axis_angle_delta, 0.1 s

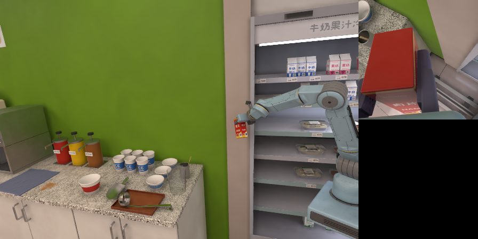R 602 115 390, 79 -23 -58, -34 -94 -9, 39. Base. Camera -117 1254 777, 73 -64 -25, -67 -74 -8

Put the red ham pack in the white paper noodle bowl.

position: 1.1 0.9 -0.3; rotation: 0.54 -0.15 0.83 5.4; gripper: 3.5
